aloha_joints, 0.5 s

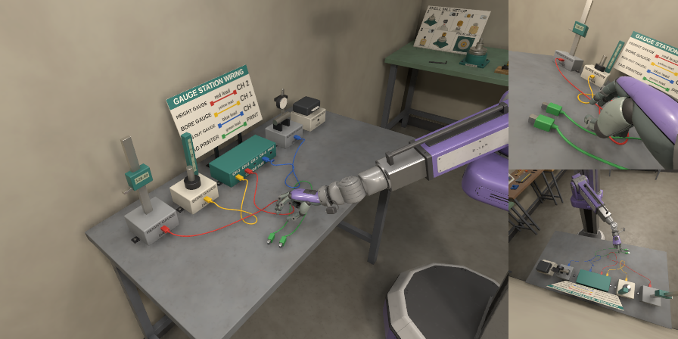R joints -52 72 93 -66 -26 95, 549 537 901, 33 37 -87, 90 14 41, 29, tips 16 42 121, 21 80 123, 1 92 125, -8 25 75, -19 28 73. Torso joints 700. Base. Camera 30 1230 1720, 56 -59 -58, -76 -65 -6
[-0.910, 1.263, 0.093, -1.149, -0.462, 1.664, 0.31, 0.016, 0.042, 0.121, 0.021, 0.080, 0.123, 0.001, 0.092, 0.125, -0.008, 0.025, 0.075, -0.019, 0.028, 0.073, 0.700, 0.000, 0.000, 0.000]

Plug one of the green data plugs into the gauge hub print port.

[-0.954, 1.291, 0.087, -1.122, -0.512, 1.648, 0.31, 0.015, 0.042, 0.121, 0.021, 0.080, 0.123, 0.001, 0.092, 0.125, -0.008, 0.026, 0.077, -0.016, 0.029, 0.072, 0.700, 0.000, 0.000, 0.000]
